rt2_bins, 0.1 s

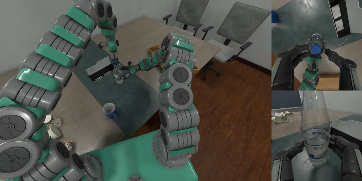R 649 -66 838, 9 96 -26, 100 -10 0, 53, tips 0 -36 145, 12 35 146, -12 35 146. L 651 -58 988, 0 -1 -100, 100 -1 0, 43, tips 0 31 146, 12 -29 147, -12 -29 147. Camera 20 -21 1481, 55 -17 -82, -29 -96 0

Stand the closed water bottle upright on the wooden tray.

0 128 127 129 128 128 128 176 128 128 128 128 128 128 128 128 128 129 134 132 126 124 134 124 128 133 128 128 124 128 128 124 128
